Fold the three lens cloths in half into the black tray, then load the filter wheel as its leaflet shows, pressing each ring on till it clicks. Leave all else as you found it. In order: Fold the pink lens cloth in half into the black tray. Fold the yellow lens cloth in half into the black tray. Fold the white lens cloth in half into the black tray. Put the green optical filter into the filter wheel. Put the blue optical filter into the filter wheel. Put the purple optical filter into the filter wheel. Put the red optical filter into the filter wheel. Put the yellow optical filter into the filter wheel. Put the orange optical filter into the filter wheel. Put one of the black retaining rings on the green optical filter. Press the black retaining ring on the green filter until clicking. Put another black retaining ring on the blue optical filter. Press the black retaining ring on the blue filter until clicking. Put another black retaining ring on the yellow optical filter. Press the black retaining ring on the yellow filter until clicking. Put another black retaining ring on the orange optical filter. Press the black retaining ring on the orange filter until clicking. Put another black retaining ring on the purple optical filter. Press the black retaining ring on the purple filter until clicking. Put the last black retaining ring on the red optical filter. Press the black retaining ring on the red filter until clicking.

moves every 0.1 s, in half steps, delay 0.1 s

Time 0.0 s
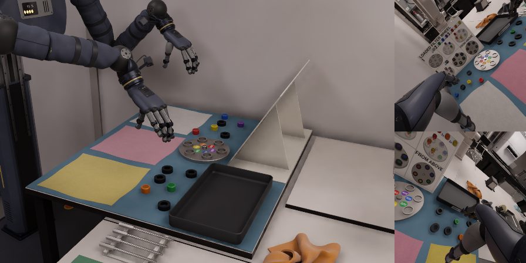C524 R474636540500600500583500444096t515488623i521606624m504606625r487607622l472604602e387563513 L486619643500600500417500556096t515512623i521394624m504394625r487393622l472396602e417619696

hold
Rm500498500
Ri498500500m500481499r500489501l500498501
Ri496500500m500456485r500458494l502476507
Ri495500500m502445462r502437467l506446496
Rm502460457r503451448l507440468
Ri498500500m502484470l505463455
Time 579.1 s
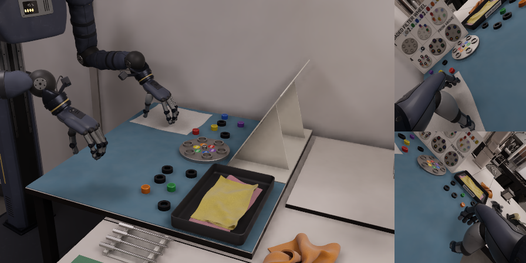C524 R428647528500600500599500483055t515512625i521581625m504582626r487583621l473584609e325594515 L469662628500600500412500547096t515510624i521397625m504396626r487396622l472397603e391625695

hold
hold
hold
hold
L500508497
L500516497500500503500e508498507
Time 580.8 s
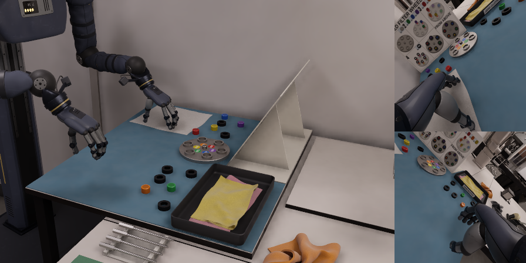C524 R428647528500600500599500483055t515512625i521581625m504582626r487583621l473584609e325594515 L469668627499600500412499547096t515510624i521397625m504396626r487396622l472397603e392624697

L500504500
hold
hold
L499502502m500500499
L500504500
hold
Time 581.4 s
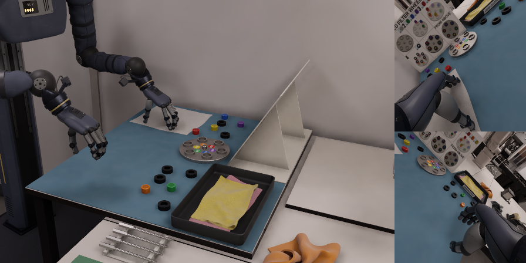C524 R428647528500600500599500483055t515512625i521581625m504582626r487583621l473584609e325594515 L469668627499600500412499547096t515510624i521397625m504395625r487396622l472397603e392624697

Lm500501500
L500502500500500500500
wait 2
L499502502500500500500m500501501
hold
L500504500500500500500
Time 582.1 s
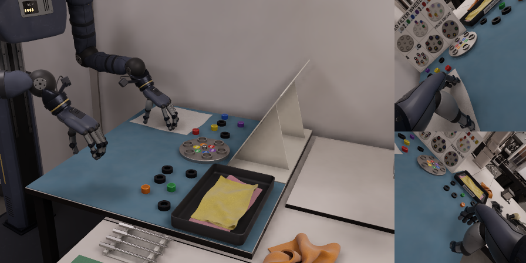C524 R428647528500600500599500483055t515512625i521581625m504582626r487583621l473584609e325594515 L469668627500600500412500547096t515510624i521397625m504395625r487396622l472397603e391624697

hold
L498504499
L497504497m501501501
L495506493
L494506492m501502501
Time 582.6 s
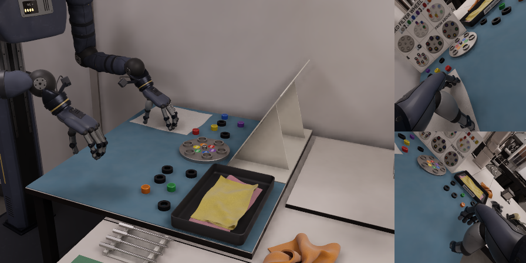C524 R428647528500600500599500483055t515512625i521581625m504582626r487583621l473584609e325594515 L469669627501600500412501547096t515510624i521397625m503396625r487396622l472397603e391624696

L492506488m502502501
L489506485
L488506484
L486506482m503503501
L486506480t501500500m504503501
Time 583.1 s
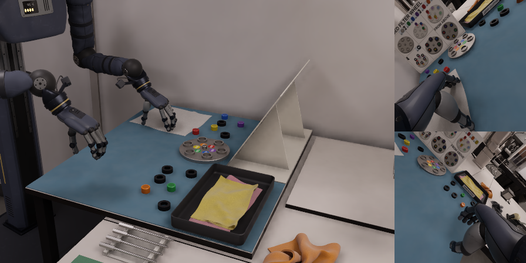C524 R428647528500600500599500483055t515512625i521581625m504582626r487583621l473584609e325594515 L467669624501600500411501546096t515510624i521397625m502395625r487396622l472397603e389625694

L484506478
L484506478
L484506478m504504500
L486506480
L486506480
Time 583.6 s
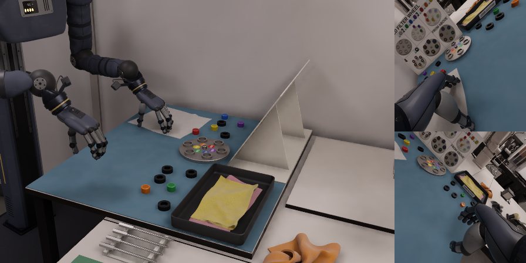C524 R428647528500600500599500483055t515512625i521581625m504582626r487583621l473584609e325594515 L463669619501600500411501546096t515510624i521397625m504396625r487396622l472397603e387625690

L485506481
L485508481
L488508484
L488508487m503503501
hold
